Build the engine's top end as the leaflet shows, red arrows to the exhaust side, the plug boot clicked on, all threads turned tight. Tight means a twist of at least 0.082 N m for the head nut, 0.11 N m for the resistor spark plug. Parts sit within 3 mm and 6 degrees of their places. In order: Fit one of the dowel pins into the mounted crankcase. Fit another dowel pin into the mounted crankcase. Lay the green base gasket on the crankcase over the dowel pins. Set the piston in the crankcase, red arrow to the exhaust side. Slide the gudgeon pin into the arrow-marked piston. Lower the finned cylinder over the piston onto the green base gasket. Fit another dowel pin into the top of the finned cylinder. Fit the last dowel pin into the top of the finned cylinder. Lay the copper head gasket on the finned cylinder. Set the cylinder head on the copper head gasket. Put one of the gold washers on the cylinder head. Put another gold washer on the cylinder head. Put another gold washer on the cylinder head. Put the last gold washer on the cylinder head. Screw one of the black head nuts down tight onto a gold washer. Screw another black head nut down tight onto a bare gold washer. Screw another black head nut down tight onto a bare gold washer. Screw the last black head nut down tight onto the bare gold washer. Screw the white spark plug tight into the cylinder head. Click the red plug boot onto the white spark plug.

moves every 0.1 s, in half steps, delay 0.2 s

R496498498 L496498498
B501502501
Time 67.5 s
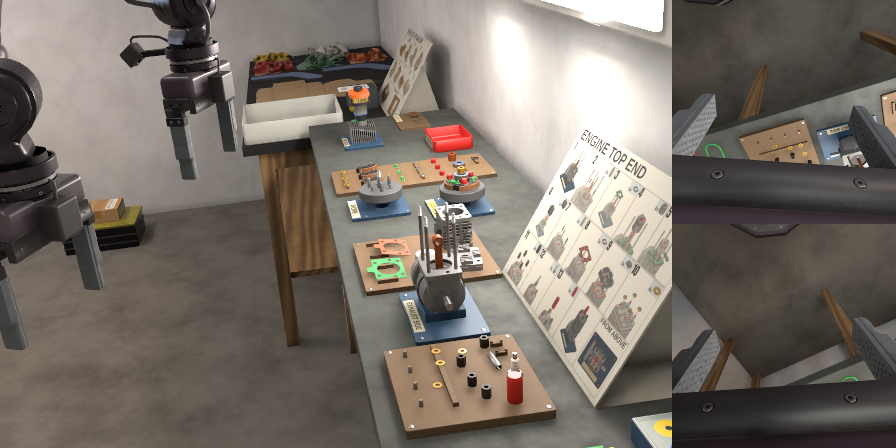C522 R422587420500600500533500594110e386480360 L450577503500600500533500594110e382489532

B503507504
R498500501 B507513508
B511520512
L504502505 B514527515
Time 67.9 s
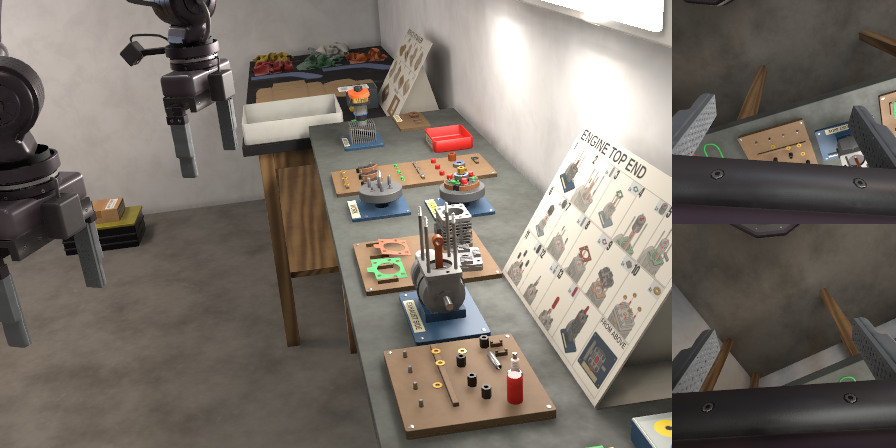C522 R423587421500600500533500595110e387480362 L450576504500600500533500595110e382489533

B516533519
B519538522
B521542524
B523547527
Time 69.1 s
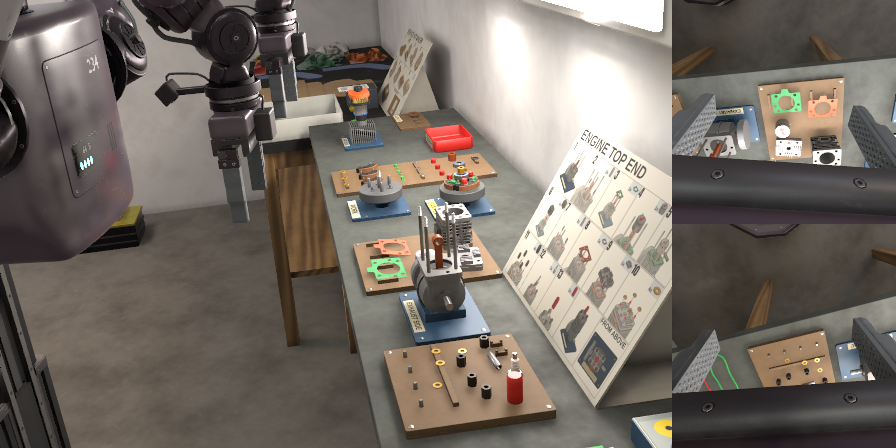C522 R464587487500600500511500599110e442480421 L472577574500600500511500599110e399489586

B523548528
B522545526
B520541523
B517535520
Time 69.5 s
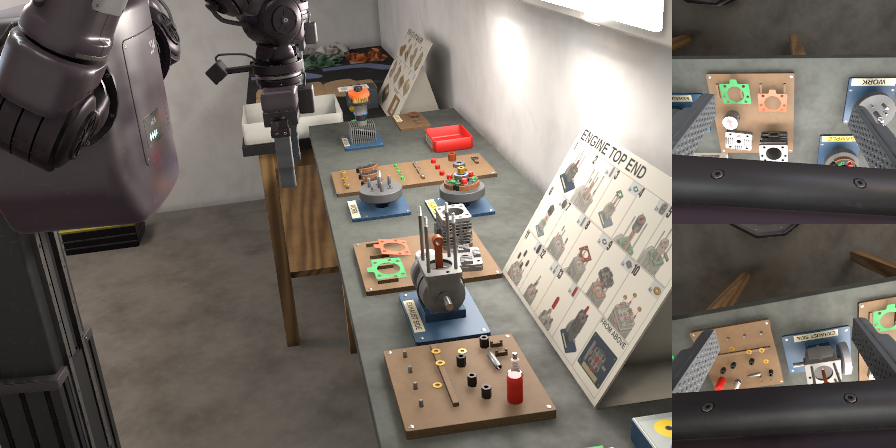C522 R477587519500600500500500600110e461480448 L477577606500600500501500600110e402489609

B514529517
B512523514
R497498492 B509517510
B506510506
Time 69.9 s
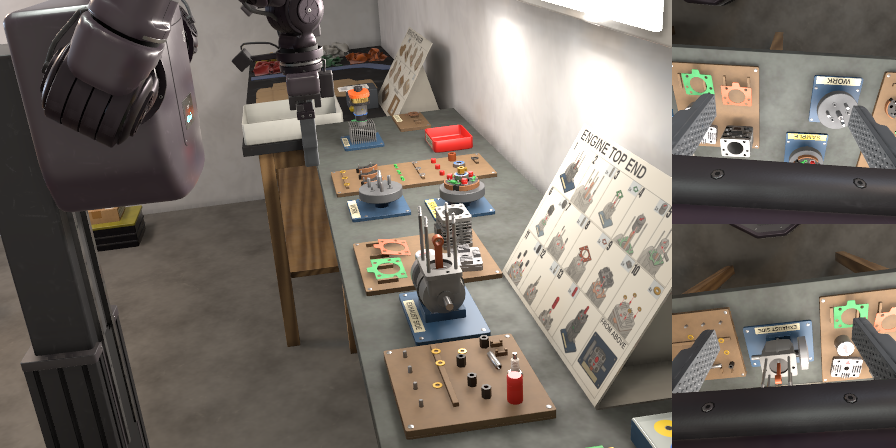C522 R483587539500600500495500600110e472480467 L478577626500600499495501600110e403489625

hold
hold
hold
hold
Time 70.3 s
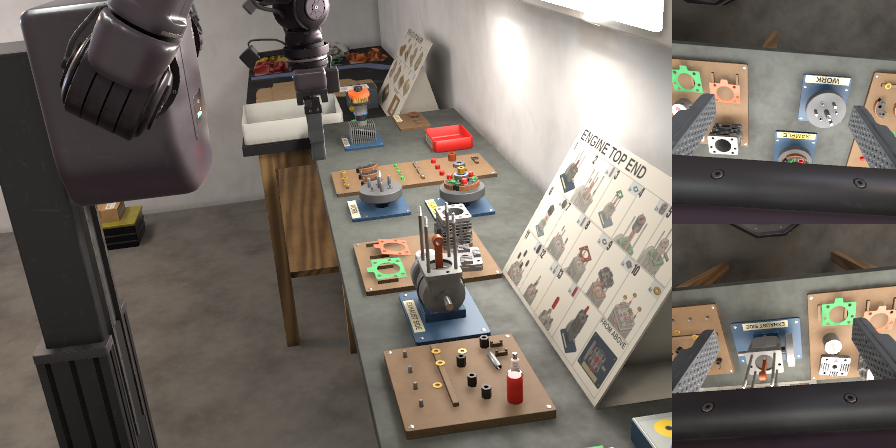C522 R485587543500600500493500600110e475480474 L478577631500600500493500600110e403489630

hold
hold
hold
hold
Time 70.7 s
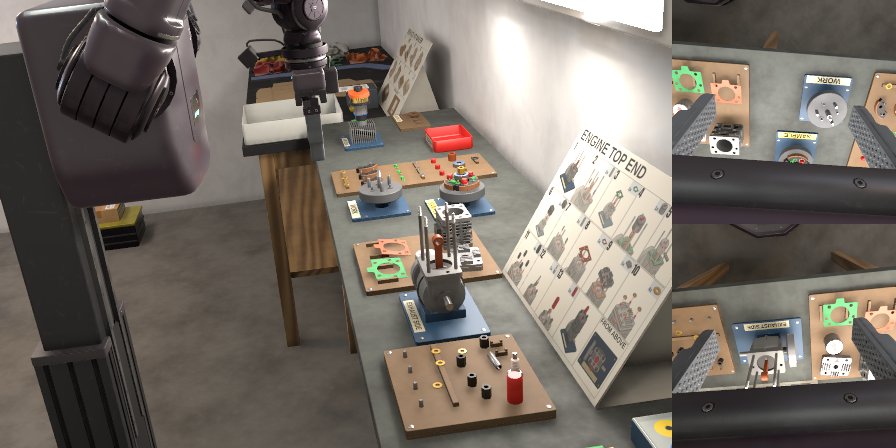C522 R485587543500600500493500600110e475480474 L478577630500600500493500600110e403489630

hold
R496500495 L496498495
R498508497e501510504 L498508497e504510502
R497524500e501526504 L499524498e504524502
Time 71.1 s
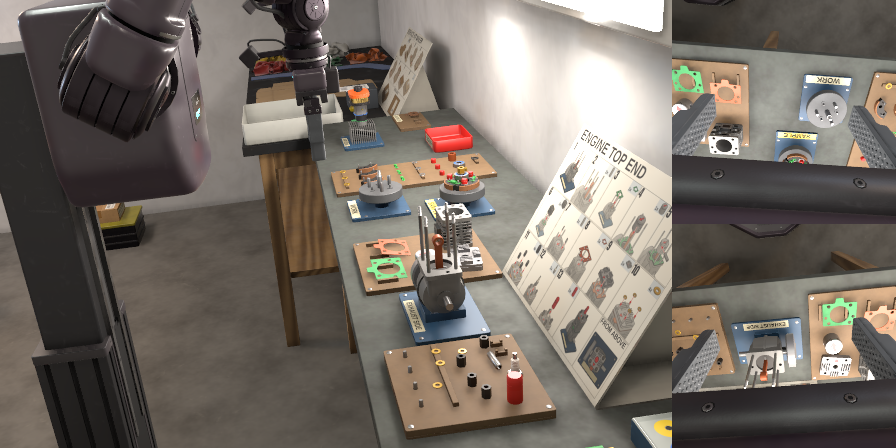C522 R485587543500600500493500600110e475480474 L478577630500600500493500600110e403489630

R498540501e502540506 L497538500e504538502
R499548498e505546506 L499548498e506544505
R499548496e504544505 L498548497e506544505
R499542496e502542503 L498542497e504540502
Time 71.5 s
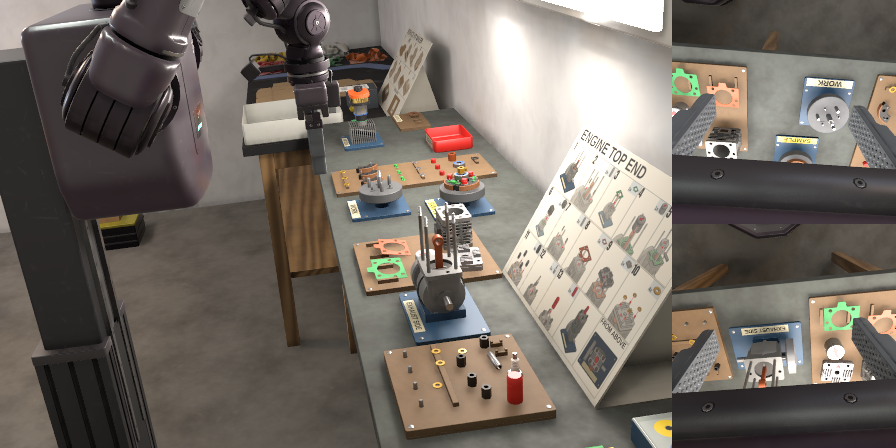C522 R485594543500600500493500600110e476485475 L478584630500600500493500600110e404494630

R498536497e500540503 L498534497e503538500
R496536498e500540503 L498534497e503538500
R496530498e497538500 L499530498e502538499
R499518498e495528496 L499518498e502528496
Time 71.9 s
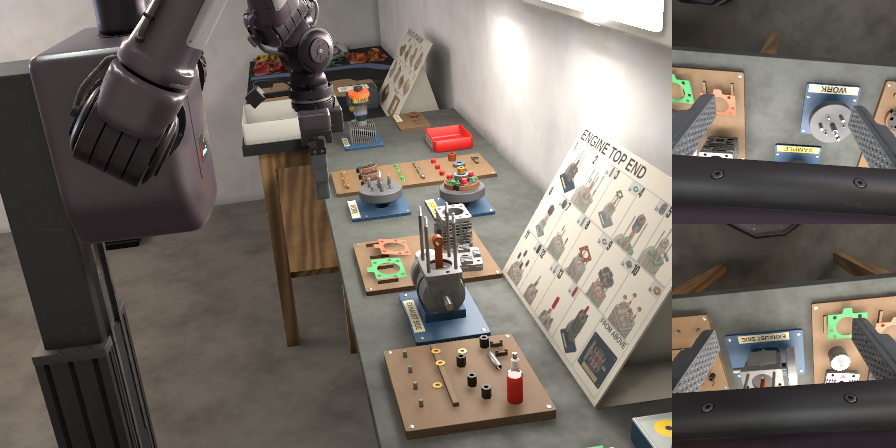C522 R485604543500600500493500600110e476495475 L478593630500600500493500600110e404503631

hold
R498498497
hold
L496500498
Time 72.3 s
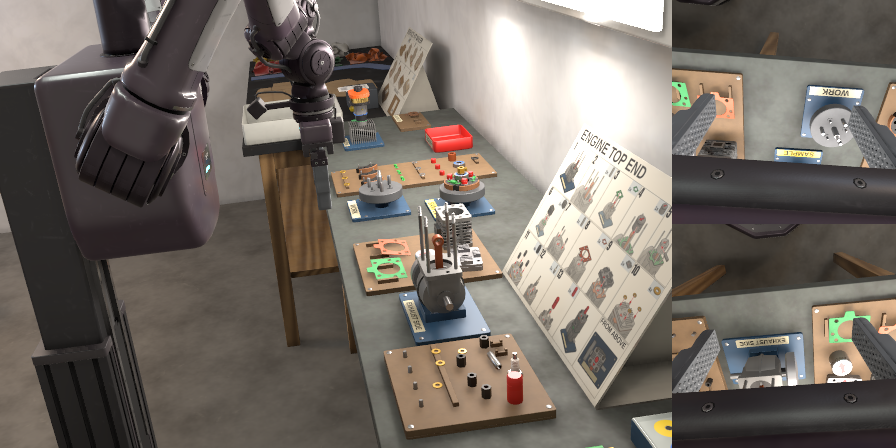C522 R485607543500600500493500600110e475500474 L478597630500600500493500600110e404509630

hold
hold
L498500497499500498500
L499502498496500498500
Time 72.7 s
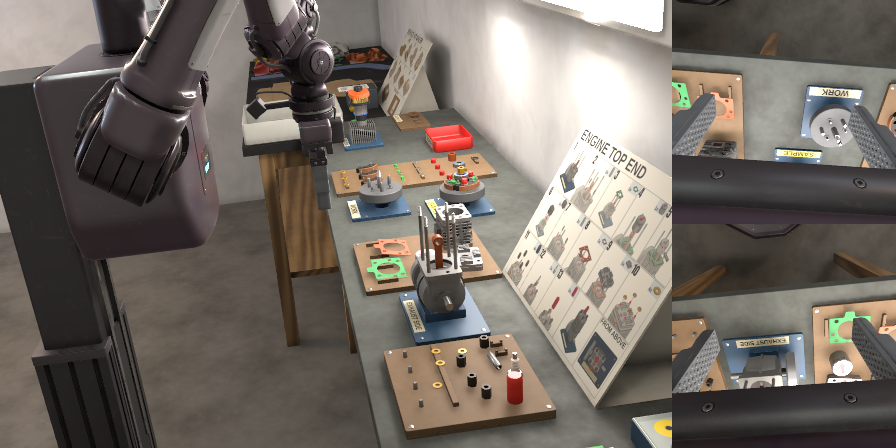C522 R485607543500600500493500600110e475500474 L478597630500600500493500600110e403509630

L499504498494500495500
L502508499491500494500e490524520
L503510498487502492500e491534527
L505514496486502491500e486538528
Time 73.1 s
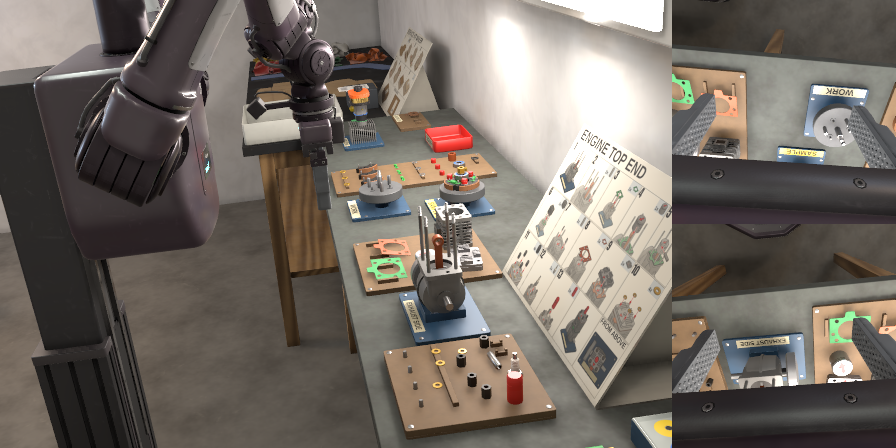C522 R485607543500600500493500600110e475500474 L478598630502600496493504600110e402510631

L507516492484504489500e486542528
L509518488482506489500e489550531
L512522483480508487500e491558534
L516526478479510489500e495562536
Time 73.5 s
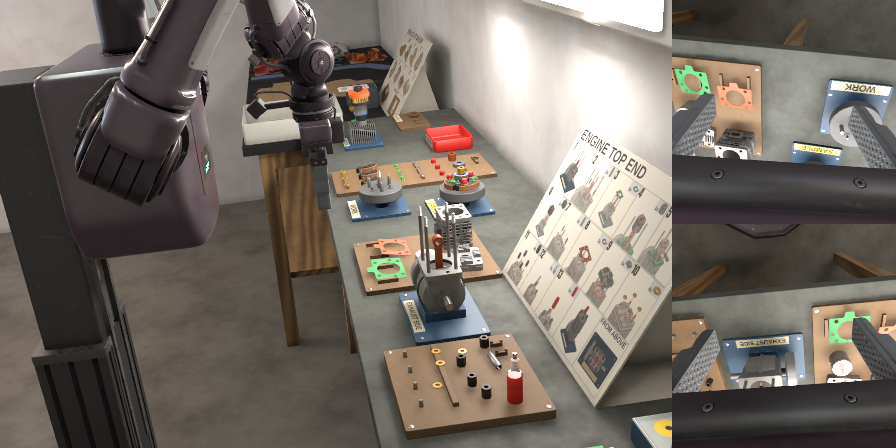C522 R485607543500600500493500600110e475500474 L480601630509598484496517598110e399519637

L521528474478512487500e504566535
L526530465478516487500e511572537
L530530457479518486500e521574534
L534528449479522486500e530574533
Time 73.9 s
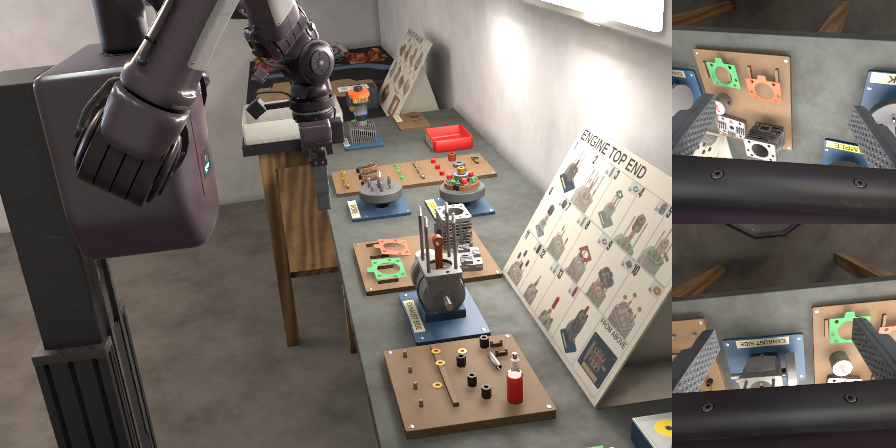C522 R485607543500600500493500600110e475500474 L484608625516593466507533594110e397532644

L538528441481526485500e536570531
L539526435482530483500e548564524
L539522430483532485500e558562524
L539518425489534486500e569552518
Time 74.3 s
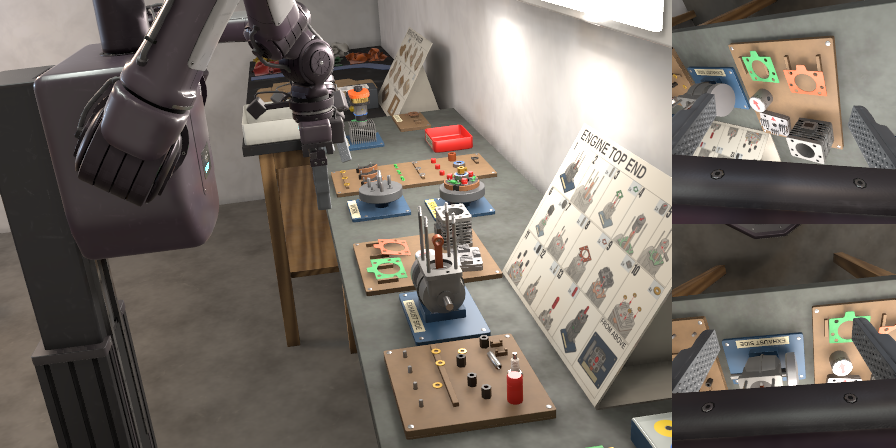C522 R485607543500600500493500600110e475500474 L493614613518584449528546584110e403548651

L537514424493538485500e578536513
L534514426496540485500
L532510430502540486500e582518503
L527510437505540486500e585502496
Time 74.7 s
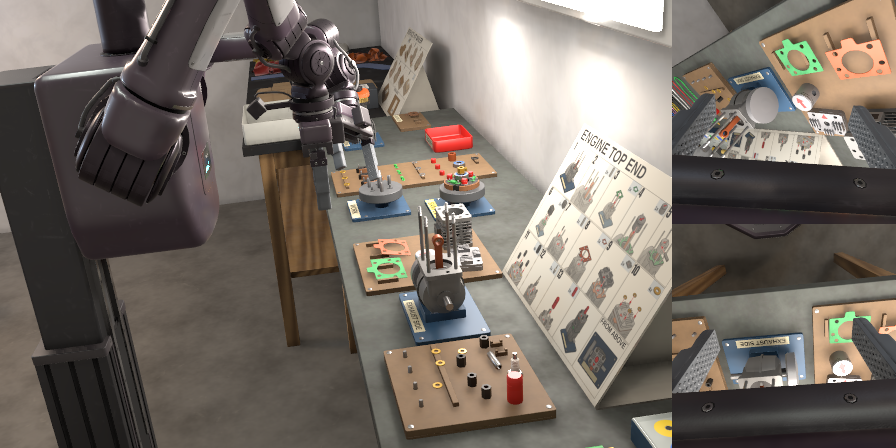C522 R485607543500600500493500600110e475500474 L501619597510578438555548568110e418559655

Re505498506 L524508446509540486500e584486491
L520508457515538486500e578474486
L519506468519538488500e577464482
L518504481522536489500e570456477
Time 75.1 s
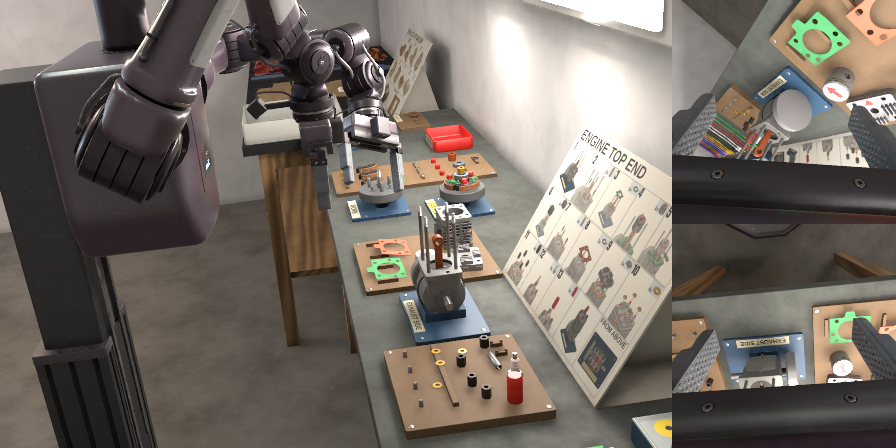C522 R485607543500600500493500600110e476499474 L508621584499580440578538549110e436560654

L521502494523532487500e557452476
L520500507526530488500e551444471
L519498515527528489500e546440468
L521492524527524489500e534442469
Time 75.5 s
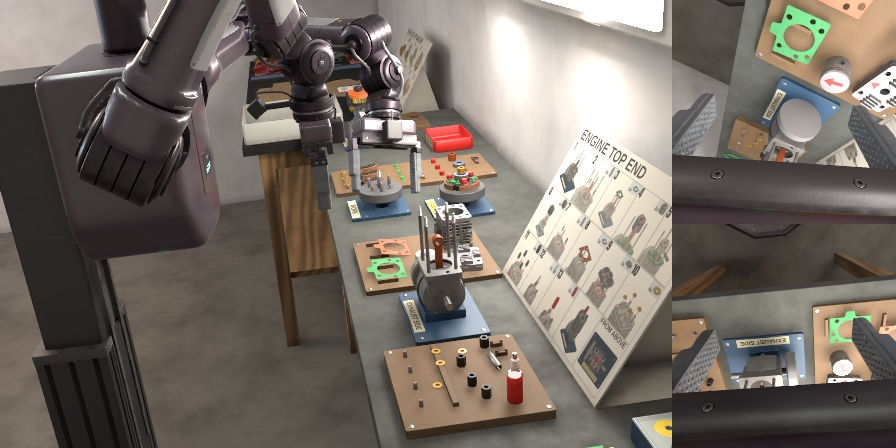C522 R485607543500600500493500600110e475500474 L513622582493589456592523531110e451551649

L521488531527520489500e527446469
L519486535526516491500e520446470
L519482538524514492500e514448469
L518480537524512492500e511456472
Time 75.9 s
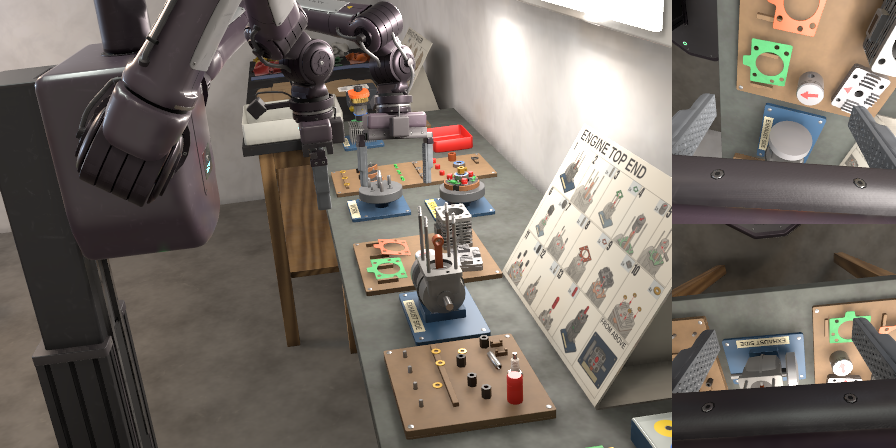C522 R485607543500600500493500600110e475500474 L518621588494597476598510518110e458538643

L514480535521510494500e508460474
L511480532516508495500e506464475
L511482527515504496500e504472479
L507484520512502496500e503480485
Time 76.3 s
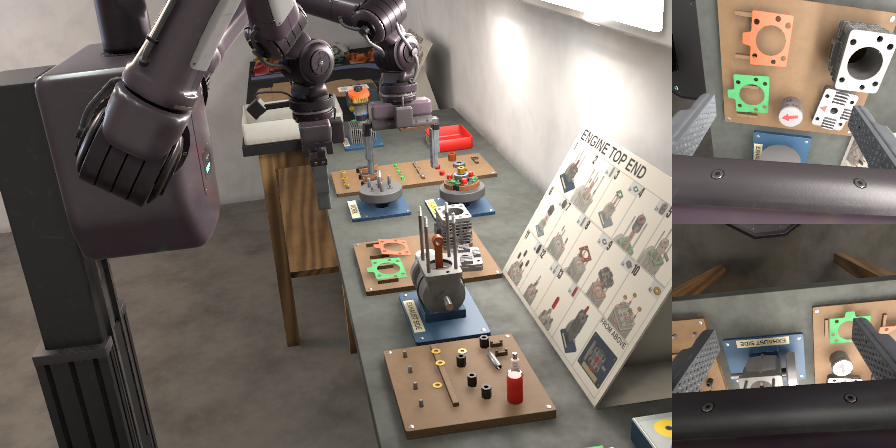C522 R485607543500600500493500600110e475500474 L522617597498600492599503510110e460528637

L503490510508502497500e503488490
L500494503
hold
L499498498
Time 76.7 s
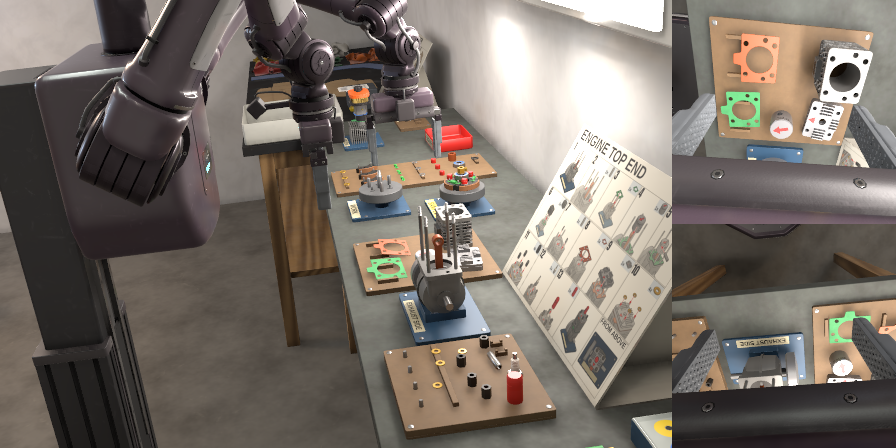C522 R485607543500600500493500600110e475500474 L524614601500600500600500508110e460523634

hold
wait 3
L495496496
L494496495
hold
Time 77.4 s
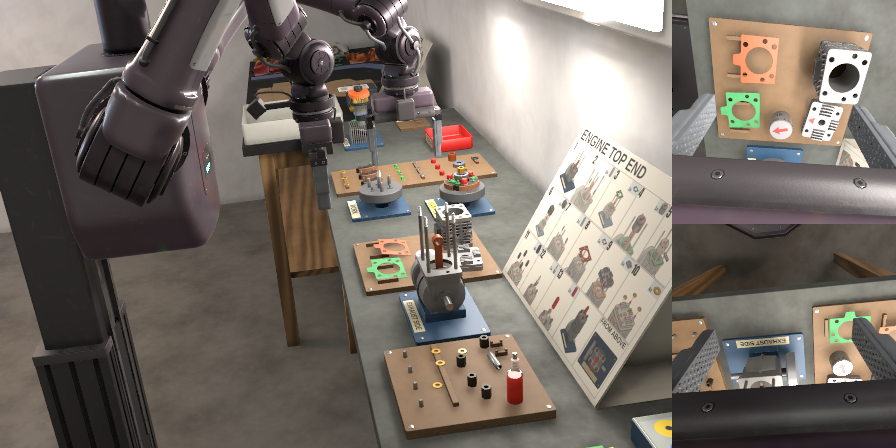C522 R485607543500600500493500600110e475500474 L524614601500600500600500508110e460523634

hold
R507502482500526500500
R516506468500554500500
R523508455500574500500
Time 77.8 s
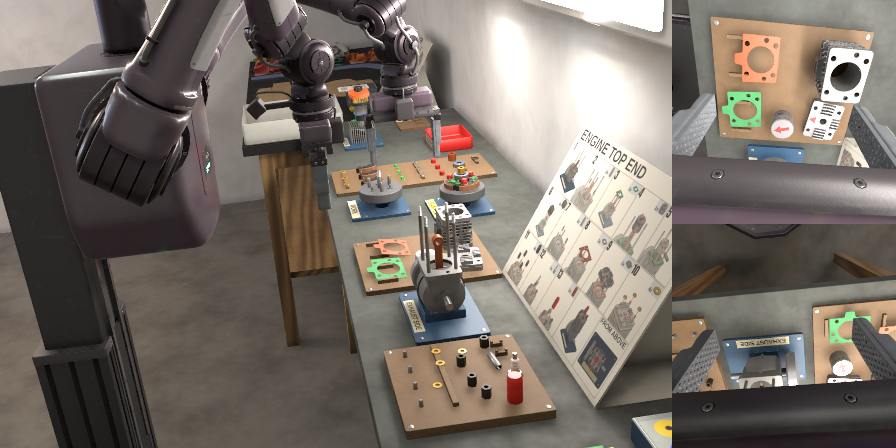C522 R485607543500600500496500600110e475500474 L523614601500600500600500508110e459523634

R527510449500586500500
R529510445500592500500
R527510447500592500500e518520454
R527512447499592498500e513518455
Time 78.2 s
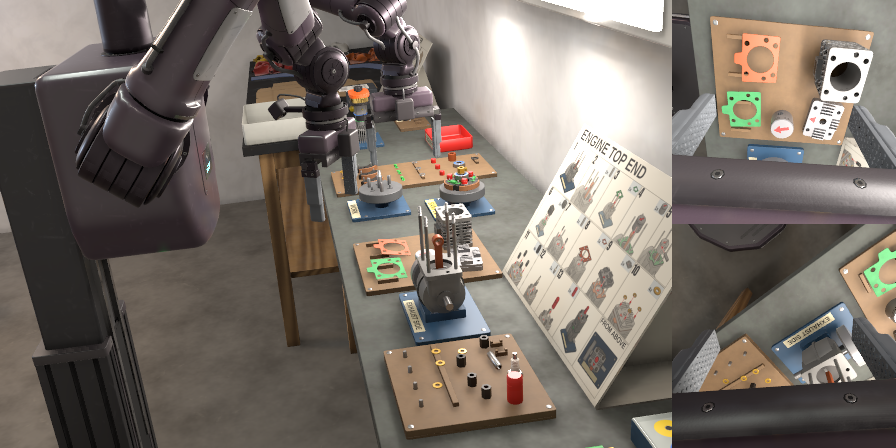C522 R491609533499600500552500585110e480504466 L523614600500600500600500508110e459523634

R527512447499594498500e513520455
R527510447500594500500
R529510445500592500500
R529510445499592498500
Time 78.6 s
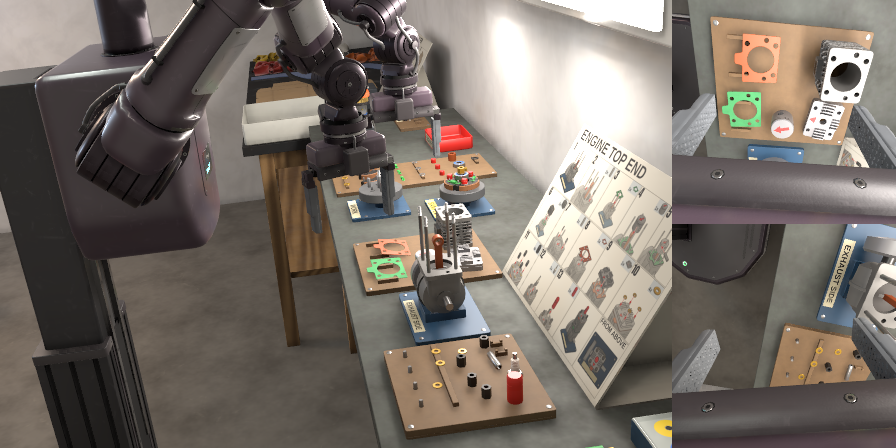C522 R497612521500600500596500530110e483508455 L523614601500600500600500508110e459523634

R529510445499594498500
R529510445500594500500e500522457
R527510447500592500500e498520458
R527510447499592498500e500524460
